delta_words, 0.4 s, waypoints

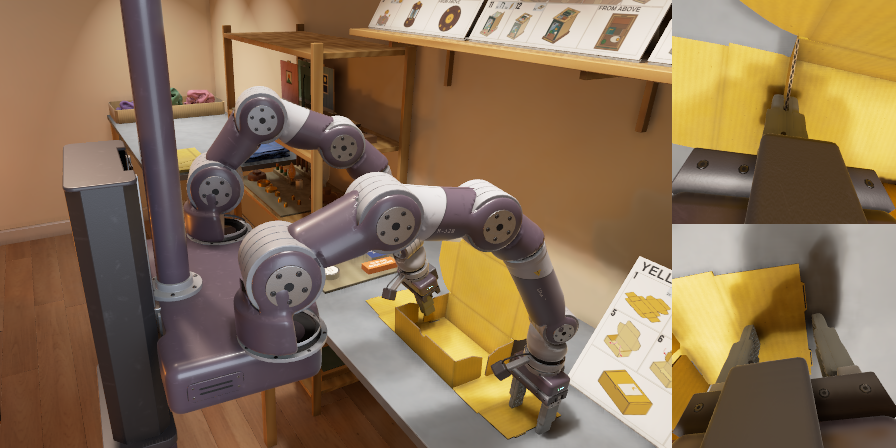R 384 741 795, 0 100 7, 45 7 -89, 60. L 234 708 1111, 33 92 23, 48 4 -88, 3. Base. Camera 756, 1 40 92, 100 -2 0

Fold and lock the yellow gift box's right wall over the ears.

R left 7 away 14 tipaway 0 close 1 L left 2 down 8 near 1 tipaway 1 tipleft 1 close 3 B500500500
